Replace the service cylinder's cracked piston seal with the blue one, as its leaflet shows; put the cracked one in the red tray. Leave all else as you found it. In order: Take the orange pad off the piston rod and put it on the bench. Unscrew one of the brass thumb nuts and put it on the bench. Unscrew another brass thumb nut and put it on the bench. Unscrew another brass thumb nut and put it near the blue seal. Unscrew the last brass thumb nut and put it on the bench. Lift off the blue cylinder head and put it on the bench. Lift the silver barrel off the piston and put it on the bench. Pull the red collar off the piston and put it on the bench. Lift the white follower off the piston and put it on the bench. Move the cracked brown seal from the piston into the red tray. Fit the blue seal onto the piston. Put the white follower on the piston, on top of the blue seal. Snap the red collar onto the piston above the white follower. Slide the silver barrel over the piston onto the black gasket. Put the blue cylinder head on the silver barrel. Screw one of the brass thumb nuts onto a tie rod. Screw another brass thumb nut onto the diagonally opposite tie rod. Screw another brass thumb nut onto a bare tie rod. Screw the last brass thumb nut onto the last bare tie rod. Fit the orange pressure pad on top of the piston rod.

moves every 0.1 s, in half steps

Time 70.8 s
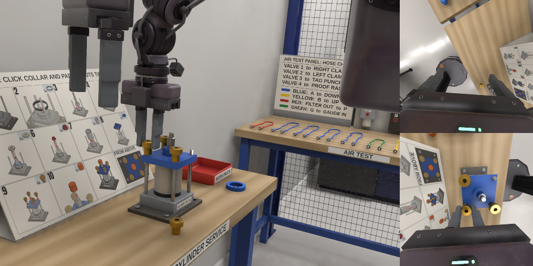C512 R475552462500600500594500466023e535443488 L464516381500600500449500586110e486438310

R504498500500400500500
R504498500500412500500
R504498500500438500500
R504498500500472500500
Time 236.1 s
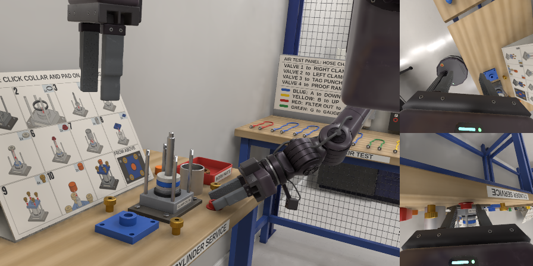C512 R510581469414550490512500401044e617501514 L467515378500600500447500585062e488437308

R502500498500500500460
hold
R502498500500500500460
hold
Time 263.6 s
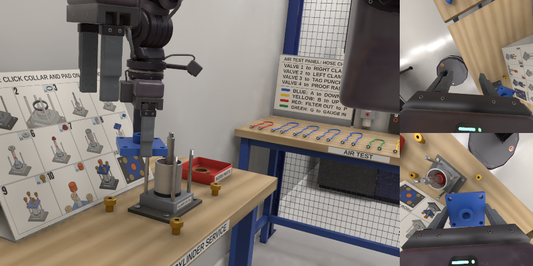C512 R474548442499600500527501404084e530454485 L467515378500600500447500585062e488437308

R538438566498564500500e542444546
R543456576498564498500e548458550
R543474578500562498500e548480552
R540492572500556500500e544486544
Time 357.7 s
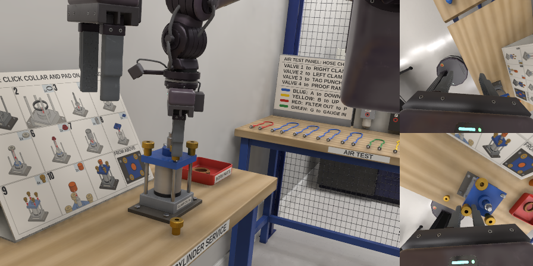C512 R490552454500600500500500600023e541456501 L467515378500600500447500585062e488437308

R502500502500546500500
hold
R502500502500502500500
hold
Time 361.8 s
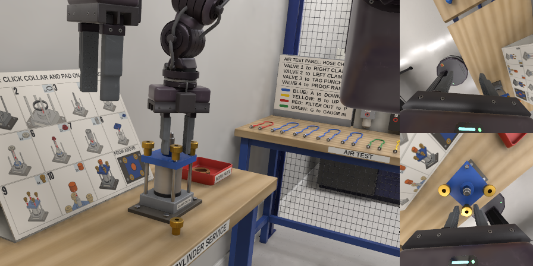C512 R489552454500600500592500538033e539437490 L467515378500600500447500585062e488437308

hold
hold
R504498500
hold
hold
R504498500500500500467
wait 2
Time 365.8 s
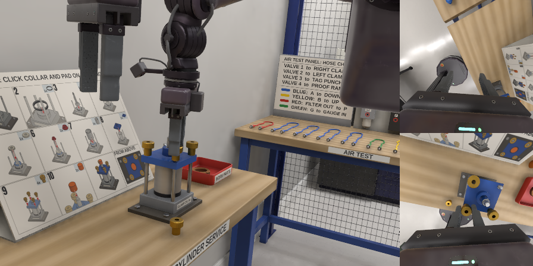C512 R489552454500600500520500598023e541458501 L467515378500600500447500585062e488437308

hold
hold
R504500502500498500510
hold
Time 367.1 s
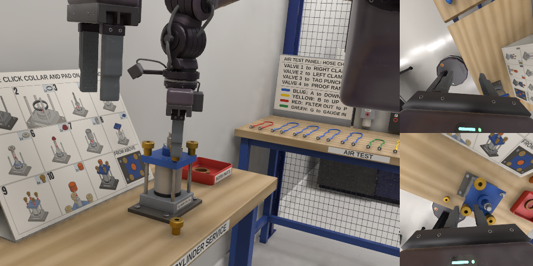C512 R489552454500600500486500599033e540456500 L467515378500600500447500585062e488437308

R502498500500392500500
R504498500500392500500e497472488
R504498500500392500500
R502498500500392500500
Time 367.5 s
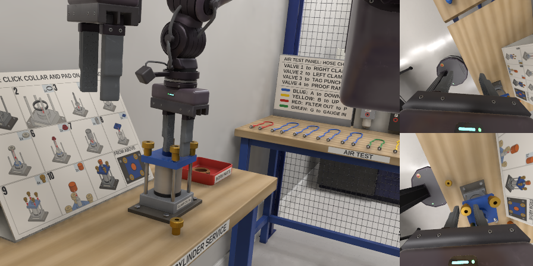C512 R489552454500600500417500556033e540450498 L467515378500600500447500585062e488437308

R502498500500392500500e495472484
R504498500500390500500
R502498500500392500500
R502500500500392500500e498472480
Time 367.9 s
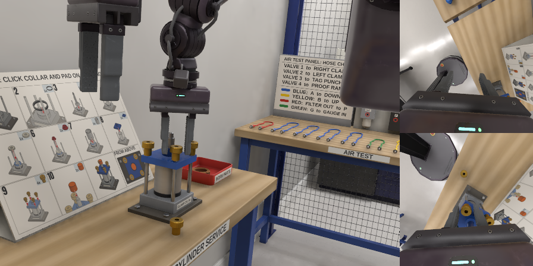C512 R489552454500600500403500477033e539444495 L467515378500600500447500585062e488437308

R502498502500392502500
R504498500500392500500e498470478
R504498500500392500500e497484486
R504498502500392500500e498498498
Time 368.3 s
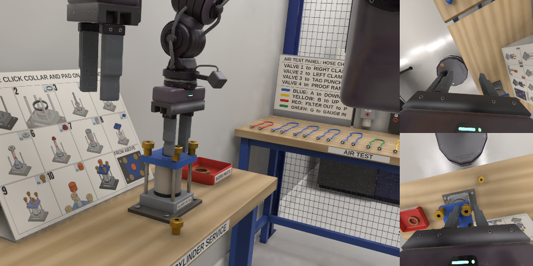C512 R489552454500600500452500412033e539438490 L467515378500600500447500585062e488437308

R502498502500392500500e498502500
R502498500500392500500e498504500
R502500500500392500500
R502500500498392500500e498500498
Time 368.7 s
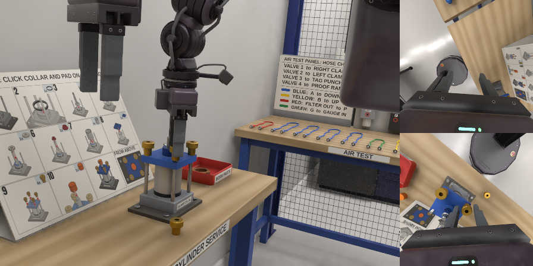C512 R489552454500600500533500406033e539437490 L467515378500600500447500585062e488437308

R504498500500392500500e500506504
R504498502500392500500e498502500
R502498502500390500500e498502500
R502498500500392500500
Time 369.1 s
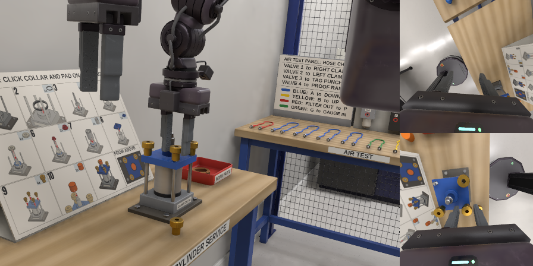C512 R489552454500600500592500461033e539438490 L467515378500600500447500585062e488437308

R504500500500392500500e498500498
R504498500500398500500e500504502
R504498500500412500500e500506504
R502498500500436500500
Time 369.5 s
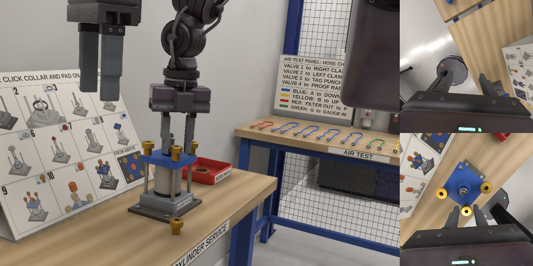C512 R489551454500600500595500531033e539437490 L467515378500600500447500585062e488437308

hold
R502500500500494500500
hold
hold
R504498502500500500467
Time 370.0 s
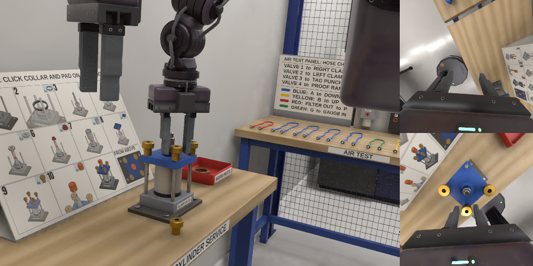C512 R489552454500600500593500538033e539437490 L467515378500600500447500585062e488437308

hold
hold
hold
hold
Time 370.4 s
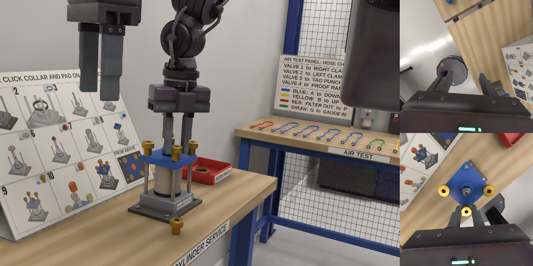C512 R489551454500600500593500538024e539437490 L467515378500600500447500585062e488437308

hold
R502498500498526500500
R502500500500570502500
R502500500500598502500
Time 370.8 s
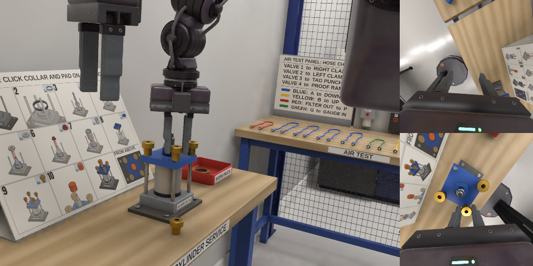C512 R489552454500600500599500514024e539439491 L467515378500600500447500585062e488437308

R502500500500608500500
R502500500500608500500
R502500500500608502500
R502500500500610502500
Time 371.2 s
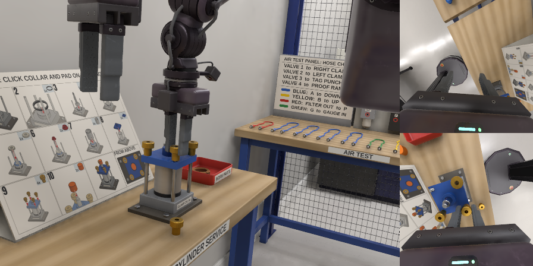C512 R490552454500600500570500429024e540446496 L467515378500600500447500585062e488437308

R500500500500608502500
R500500500500608502500e501528512
R500500500500608502500
R500500502500610502500
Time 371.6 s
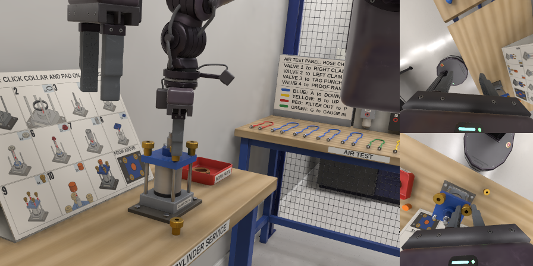C512 R490552454500600500494500400024e540453499 L467515378500600500447500585062e488437308

R500500502500610502500e501518506
R500500502500608500500e498502498
R500500502500608500500e498500498
R500500502502608502500e498498498
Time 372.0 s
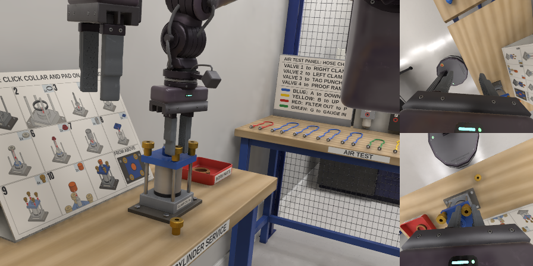C512 R490552454500600499422500437024e540455500 L467515378500600500447500585062e488437308

R500500504502608500500e498504500
R502500504500608500500e496498496
R502500504500610500500
R502500504502610500500e498500498
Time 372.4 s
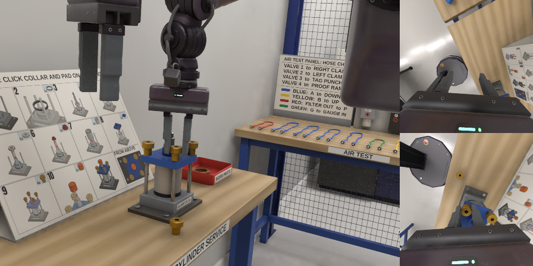C512 R489552454500600499400500505024e541455501 L467515378500600500447500585062e488437308

R502500504502608500500e496498496
R502500504500608500500e497492494
R502500502500608500500
R504500502500608500500e498508500
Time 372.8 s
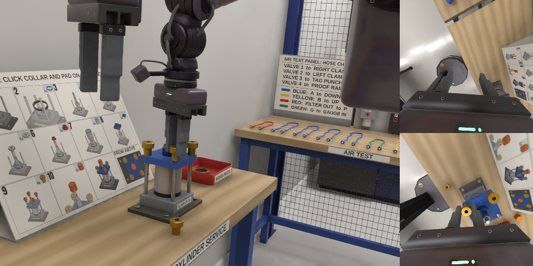C512 R489552454500600500445500583023e540455500 L467515378500600500447500585062e488437308

R504500502500610500500e498498498
R504500502500602500500
R504500502500590500500
R504500502500564500500e498512500
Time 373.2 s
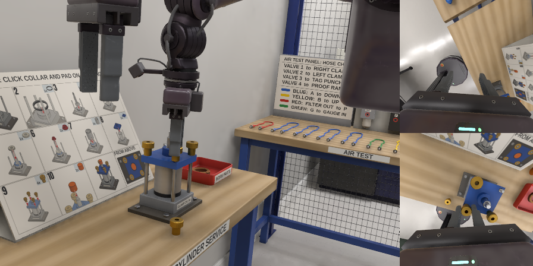C512 R489552454500600500514500599023e541457501 L467515378500600500447500585062e488437308

R504500502500528500500
hold
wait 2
R504500502500500500510
hold
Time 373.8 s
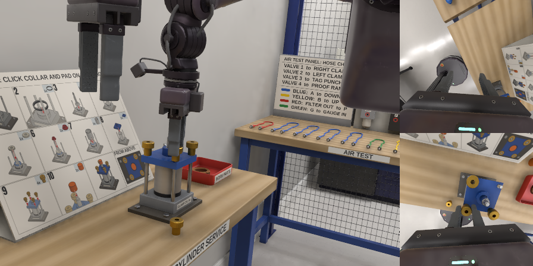C512 R489552454500600500521500598023e541457501 L467515378500600500447500585062e488437308

hold
hold
hold
R502498498
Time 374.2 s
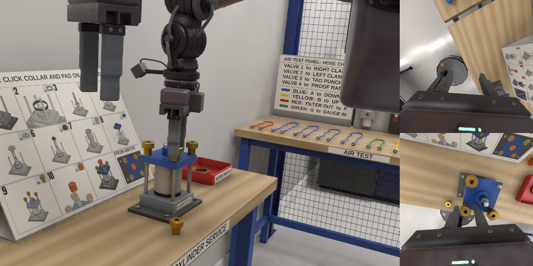C512 R489552454500600500521500598033e541457501 L467515378500600500447500585062e488437308

R502498498500474500500
R502498500500430500500
R502498500500402500500
R504498500500392500500e495472488
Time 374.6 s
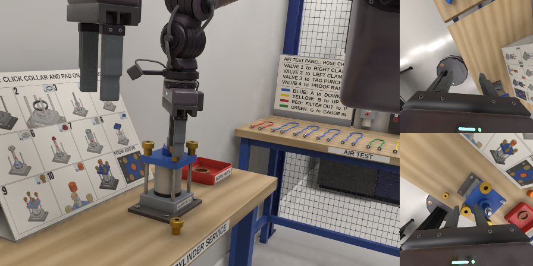C512 R489552454500600500466500594033e540455500 L467515378500600500447500585062e488437308

R504498500500390500500
R504498500500392500500
R504498500500392500500e497472486
R502498502500392502500
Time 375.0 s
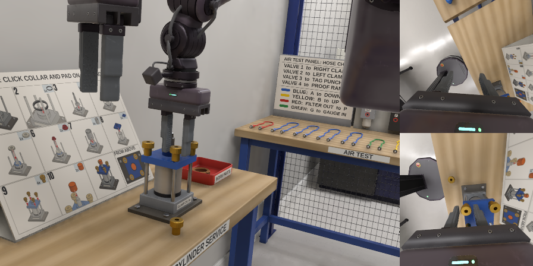C512 R489552454500600500407500538033e540448497 L467515378500600500447500585062e488437308

R502498500500392500500e496472482
R504500500500392500500
R502498500500392500500e496470478
R502498500500392500500
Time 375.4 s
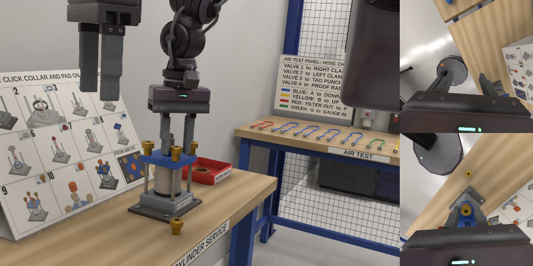C512 R489552454500600500410500457033e539442493 L467515378500600500447500585062e488437308

R504498500500392500500
R504498502500392500500e499486488
R504498502500392502500
R504500500498390502500e498498496
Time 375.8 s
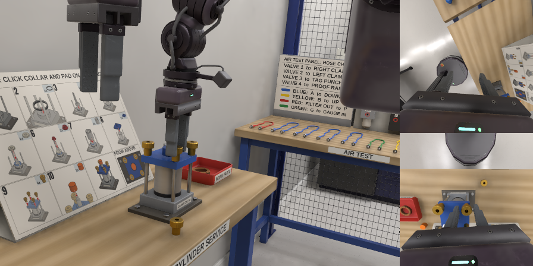C512 R489552454500600500461500408033e539437490 L467515378500600500447500585062e488437308

R502498500500392500500e498504502
R502498502500392500500e496506500
R502498500500392500500e498506502
R502500500500392500500e498504500
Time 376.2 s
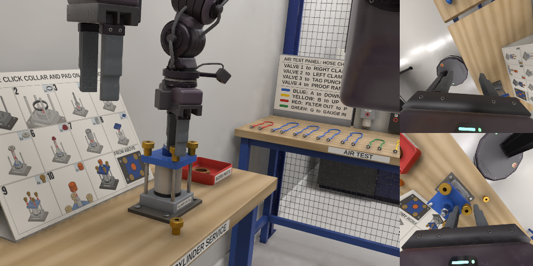C512 R489552454500600500542500409033e539438490 L467515378500600500447500585062e488437308

R502500500500392500500e498500498
R504498500500392500500e498502500
R504498500500390500500e498498498
R502498502500390500500e498500498
